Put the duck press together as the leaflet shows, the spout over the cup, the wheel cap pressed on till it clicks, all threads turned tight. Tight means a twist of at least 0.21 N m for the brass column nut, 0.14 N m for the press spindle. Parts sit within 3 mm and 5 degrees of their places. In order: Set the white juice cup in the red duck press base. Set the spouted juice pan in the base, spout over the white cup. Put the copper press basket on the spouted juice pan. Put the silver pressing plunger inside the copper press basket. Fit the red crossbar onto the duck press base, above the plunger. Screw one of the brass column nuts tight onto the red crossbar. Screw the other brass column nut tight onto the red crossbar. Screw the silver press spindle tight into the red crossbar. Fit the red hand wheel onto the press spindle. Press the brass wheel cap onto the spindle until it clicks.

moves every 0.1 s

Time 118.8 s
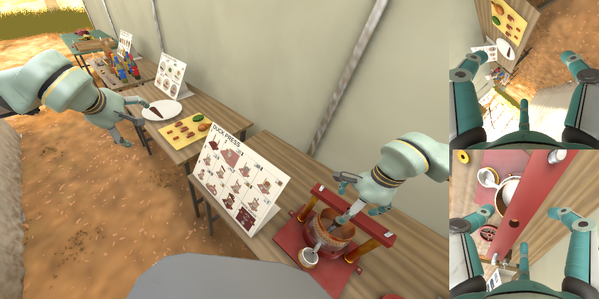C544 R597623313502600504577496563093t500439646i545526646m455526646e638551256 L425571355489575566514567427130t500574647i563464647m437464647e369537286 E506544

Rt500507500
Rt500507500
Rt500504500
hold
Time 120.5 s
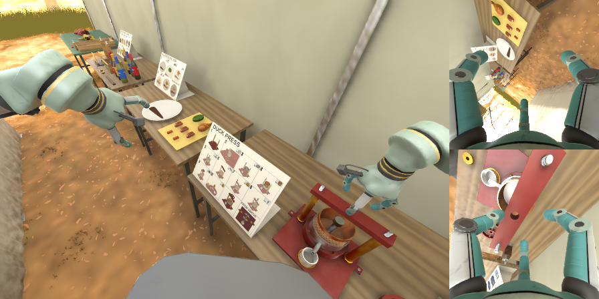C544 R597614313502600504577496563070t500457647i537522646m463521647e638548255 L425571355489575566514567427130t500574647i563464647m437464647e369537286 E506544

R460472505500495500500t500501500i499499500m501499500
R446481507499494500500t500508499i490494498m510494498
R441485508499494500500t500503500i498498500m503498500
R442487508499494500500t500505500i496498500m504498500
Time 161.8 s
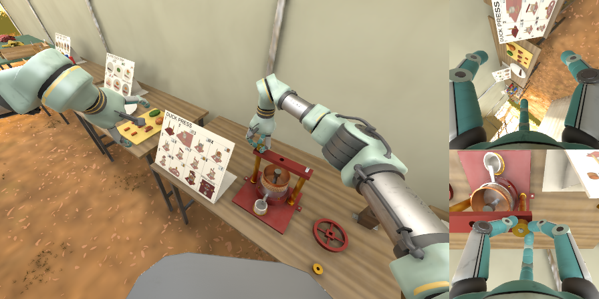C544 R534618376500600499462500592022t500479646i508511643m488518645e568562313 L426571355489575566514567427130t500574647i563464647m437464647e371537286 E506544

Rt500512495i497496498m507480493
Rt500504498i499499499m503494498
Rt500499500i500501500m499500500
Rt500498500i501501500m497500500
Rt500497500i501501500m495500501
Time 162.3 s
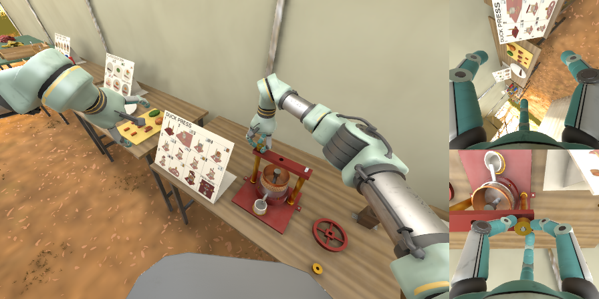C544 R534618376500600500462500593028t500477646i513514645m487520645e568562313 L426571355489575566514567427130t500574647i563464647m437464647e370537286 E506544

Rt500496500i501501499m495501500
Rt500495500i507501500m492499501
Ri510501501m492496501
Ri511501502m493495501
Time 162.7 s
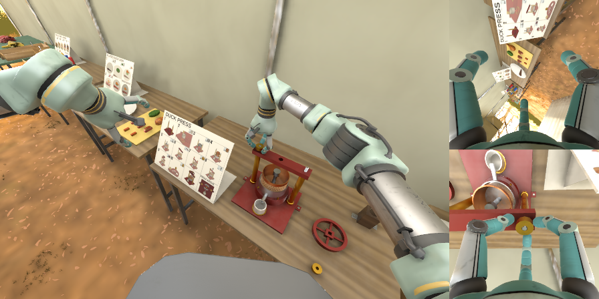C544 R535618376500600500462500593038t500472646i521515645m479518646e568562313 L426571355489575566514567427130t500574647i563464647m437464647e370538286 E506544

Rt500499500i507500502
Ri502499501m497498500
hold
hold
R501487498
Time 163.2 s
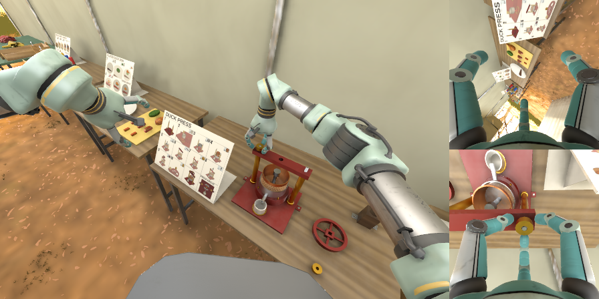C544 R535618376500600500462500593042t500471646i525515646m475515646e568562313 L426571355489575566514567427130t500574647i563464647m437464647e370538286 E506544

R502475497t500496500i503502500m496502500
R505464490502498500500
R509463479504496500500
R516474466506493500500i502501500
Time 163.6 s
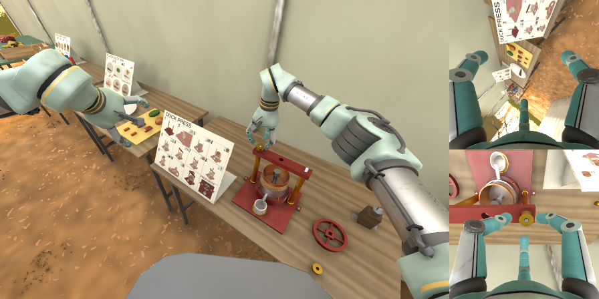C544 R536608374500600502460499592049t500468646i528516646m472517646e573557313 L426571355489575566514566427130t500574647i563464647m437464647e370538286 E506544

R521486456508490500500i501500500e558509481
R526496448509488499500e561517475
R528499442510487499500
R529500438511486498500
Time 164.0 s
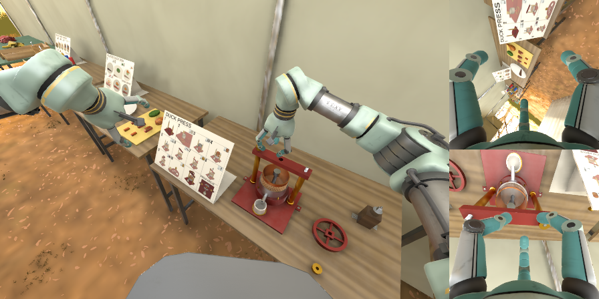C544 R543605358500599513449489585050t500467646i528516647m471517646e594561305 L426571355489575566514567427130t500574647i563464647m437464647e370538286 E506544

R529503436510485497500
R529509436509484497500
R529516438506484496500
R528525441503484496500
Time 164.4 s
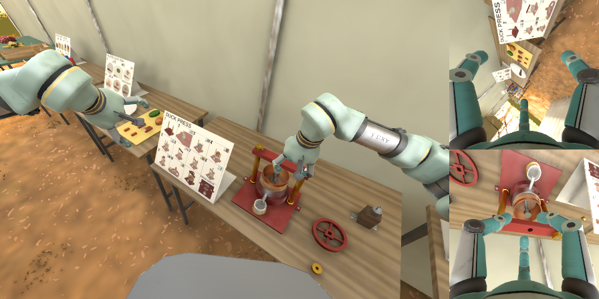C544 R553608338501597524434482573050t500467646i528516647m471517646e613566291 L425571355489575566514567427130t500574647i563464647m437464647e369538286 E506544

R526533445500484496500
R524541449497484497500
R522546453495485497500
R521550457493485497500
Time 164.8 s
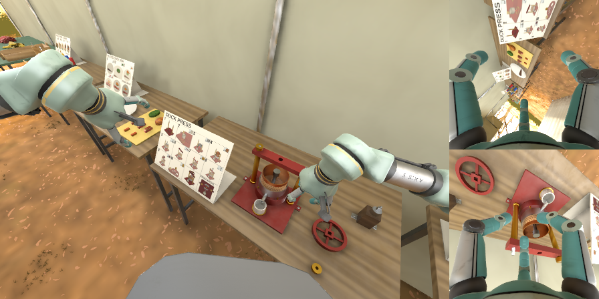C544 R561621320500597523421486560050t500467646i529516647m471517646e624572277 L425571355489575566514567427130t500574647i563464647m437464647e369538286 E506544

R520551460492486497500
R519553460492485497500
R519553460492485498500
R519553460492485498500
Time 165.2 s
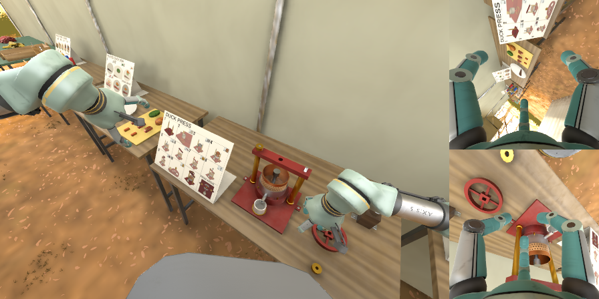C544 R568640306500599514411494546050t500467646i529516647m471517646e630579265 L426571355489575566514567427130t500574647i563464647m437464647e369538286 E506544

R520552460492486499500
R519551461492486499500e508510473
R518549463493486499500e506508477
R515542468494488499500
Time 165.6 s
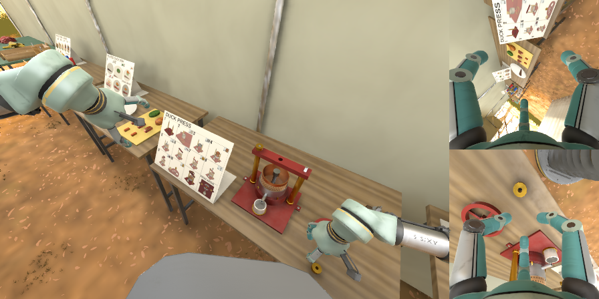C544 R574658293500600505405499530050t500467646i529516647m471517646e633583254 L425571355489575566514567427130t500574647i563464647m437464647e369538287 E506544

R512533475495491500500
R508522483497494500500
R504511490498497500500
hold
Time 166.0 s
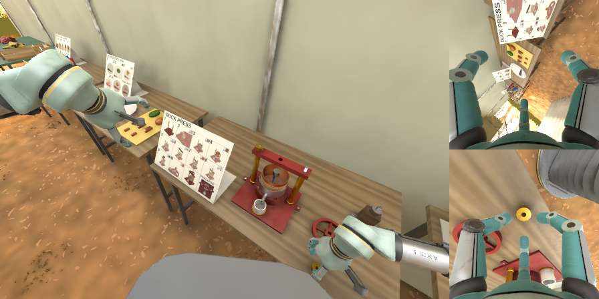C544 R577667286500600500402500522050t500467646i529516647m471517646e633585250 L425571356489575566514567427130t500574647i563464647m437464647e369538287 E506544

R500499499
hold
hold
hold
R500499499
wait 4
R499499500
hold
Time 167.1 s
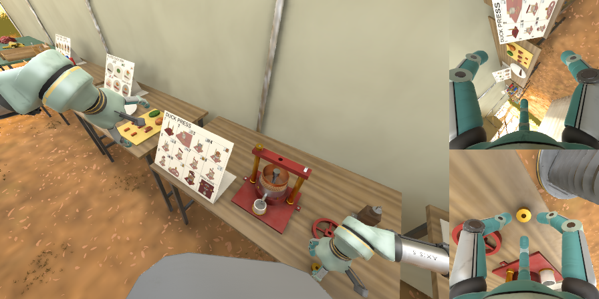C544 R577668286500600499402500522050t500467646i529516647m471517646e633585250 L426571356489575566514567427130t500574647i563464647m437464647e369538287 E506544

hold
hold
R501508498
R501516497
R502524496
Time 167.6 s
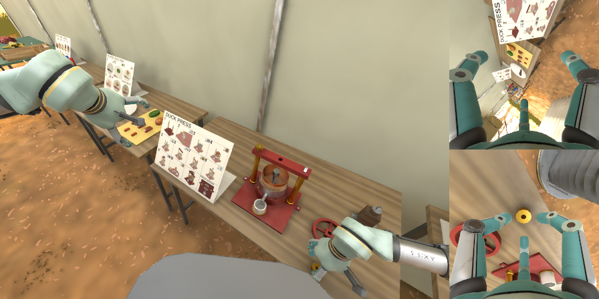C544 R578670286500600499402500522050t500467646i529516647m471517646e633586250 L426571356489575566514567427130t500574647i563464647m437464647e369538287 E506544

R501523497
R501516498501500500500
R500508498
hold
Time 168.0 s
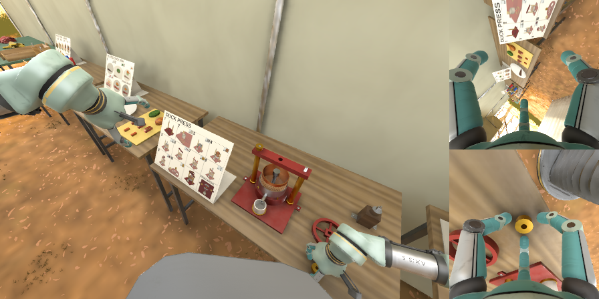C544 R578676285500600500402500522050t500467646i529516647m471517646e632589249 L425571356489575566514567427130t500574647i563464647m437464647e369538287 E506544

Rt500504500i496498500m503498500
Rt500512500i490494500m510494500
Ri490494500
Rt500510500i490494500m510494500
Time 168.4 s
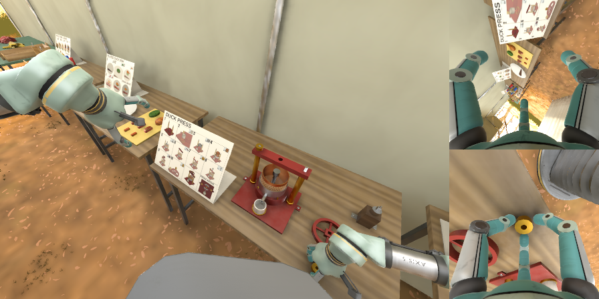C544 R578677285500600500402500522033t500477647i521512647m478513647e632589249 L426571356489575566514567427130t500574647i563464647m437464647e369538287 E506544

Ri495497500m504497500
Rt500499500i500500499m501499500
Rt500506497i492495496m507496496
Rt500512494i485491492m514492492
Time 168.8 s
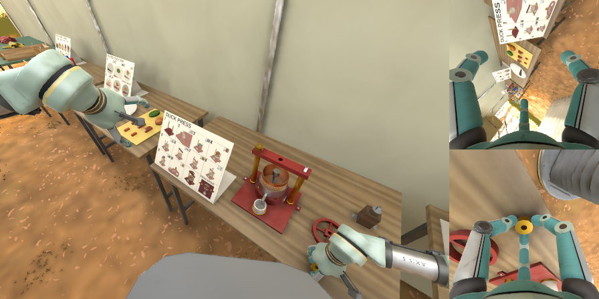C544 R578676285500600500402500522028t500478647i519511647m481511647e632589249 L426571356489575566514567427130t500574647i563464647m437464647e369538287 E506544

Rt500517492i480488489m519489489
Rt500511495i487492493m512493494
hold
hold
R500487500
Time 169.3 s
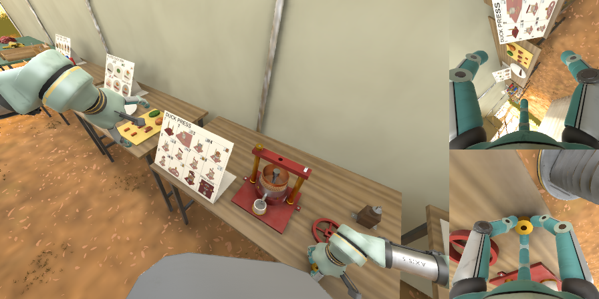C544 R578677285500600500402500522025t500479646i518510646m482511646e632589249 L426571356489575566514567427130t500574647i563464647m437464647e369538287 E506544

R499474501500499500500
R499459510500495500500
R498452520500491500500e504477517
R497447532500486500500t500513495i486490493m513491494e501474526
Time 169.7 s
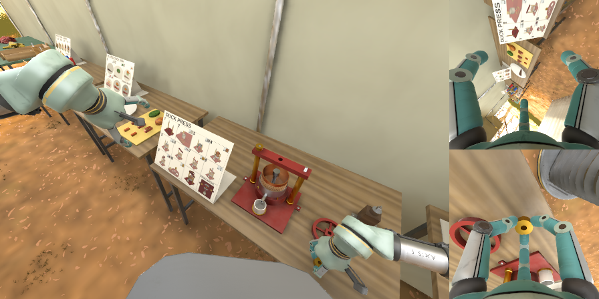C544 R578666288500600500401500517025t500479646i518510646m483511646e633584251 L425571356489575566514567427130t500574647i563464647m437464647e369538287 E506544

R496445539500482500500t500514494i484489491m515490492
R495443540500479500500t500516493i482488490m517489491
R496440538500478500500
R497438534500478500500
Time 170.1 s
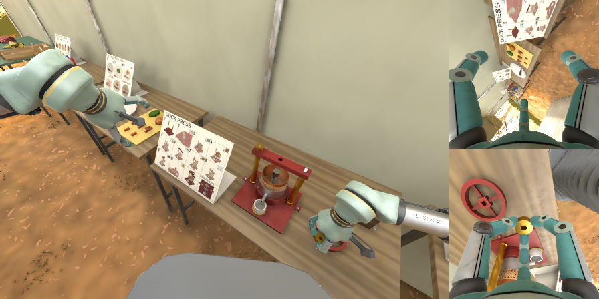C544 R576647301500600500400500494025t500480646i518510646m483510646e633575260 L426571356489575566514567427130t500574647i563464647m437464647e369538286 E506544

R497437532500478500500
R497437531500478500500
R496437532500478500500
R496440537500478500500
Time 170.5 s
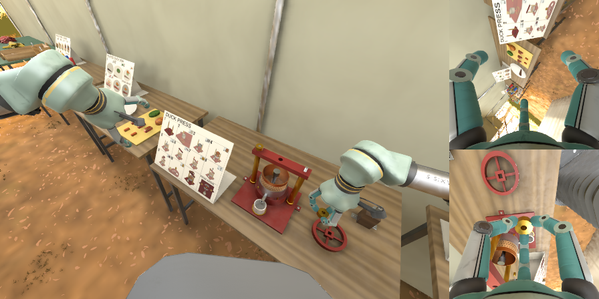C544 R575626313500600500405500468025t500480646i518510646m483510646e631564269 L425571355489575566514567427130t500574647i563464647m437464647e369538286 E506544

R496444542500477500500
R495453549500477500500
R494461554500476500500
R494473557500477500500
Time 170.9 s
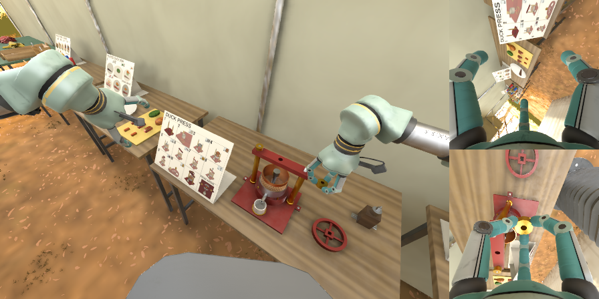C544 R574609329499600500417499444025t500480646i518510646m483510646e625553280 L425571355489575566514567427130t500574647i563464647m437464647e369538286 E506544

R495481556500479500500
R496490547501484499500
R497494535501485499500
R498497519501471500500
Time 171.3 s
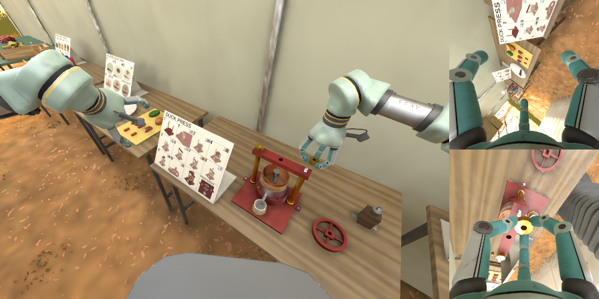C544 R572604346500600499431499427025t500480646i518510646m483510646e616548290 L426571355489575566514566427130t500574647i563464647m437464647e370538286 E506544

R500498508501452500500
R500498501501437500500
R501499498501432500500
R500498498500431500500i483488490m516489491
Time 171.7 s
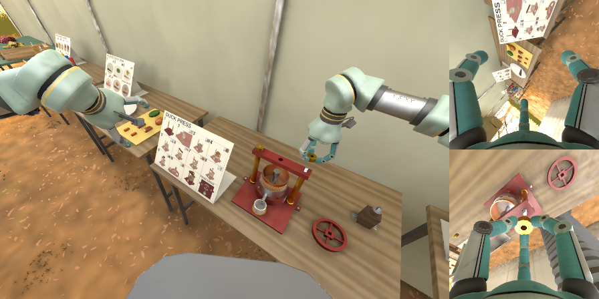C544 R572604348500600500488500401025t500480646i518510646m483510646e614544291 L425571355489575566514567427130t500574647i563464647m437464647e369538286 E506544

R500499498500431500500
R500498499500430500500
R500499499500430500500
R500498499500430501500
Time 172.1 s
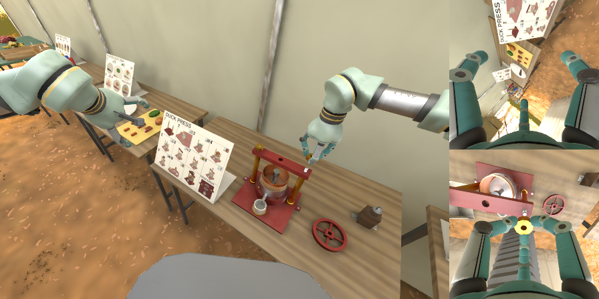C544 R572604348500600500564500423025t500480646i518510646m483510646e614540291 L425571355489575566514567427130t500574647i563464647m437464647e369538286 E506544

R501499498500435500500
R501498498500454500500
R501498498500475500500
hold
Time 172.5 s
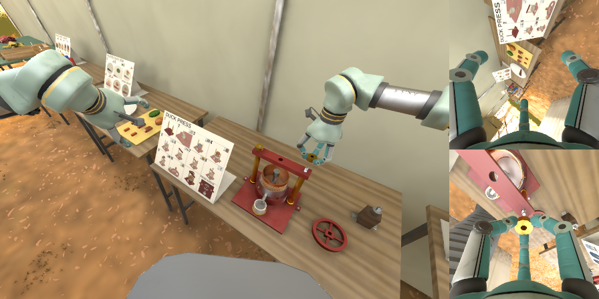C544 R572604348501600500596499474025t500480646i518510646m483510646e613538291 L425571355489575566514567427130t500574647i563464647m437464647e369538286 E506544

hold
R500499499
Ri483487490m515488491
hold
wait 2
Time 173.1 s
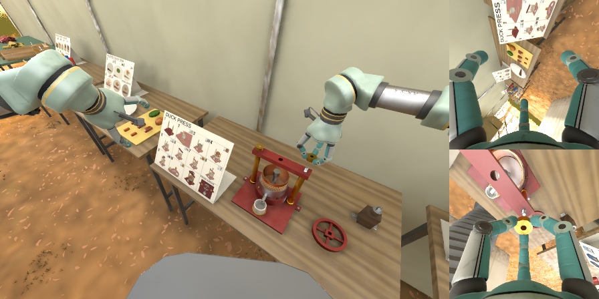C544 R572604348500600500597500475025t500479646i518510646m482510646e613538291 L425571355489575566514567427130t500574647i563464647m437464647e369538286 E506544

R501507498
R501515497
R501521497
R501521497
